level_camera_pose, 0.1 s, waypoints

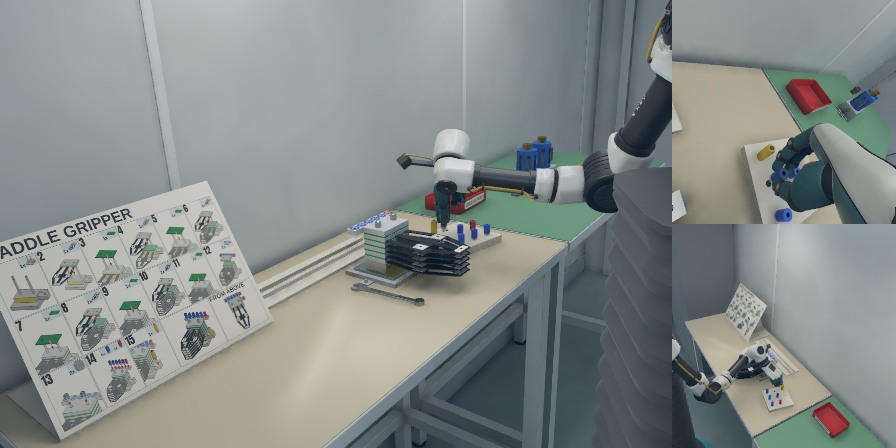R 225 469 1335, 0 100 3, 15 -3 99, 5, tips 14 38 124, 24 58 125, 6 59 124, -10 41 57, -21 41 52. Base. Camera 1394, -2 33 94, 100 7 0
R556617584500600503515497599005t500500500i500500500m500500500r500500500l500500500 B500500500

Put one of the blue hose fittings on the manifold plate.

R546606580499600503499497600000t504518493i497492497m499490495r500501499l500501499
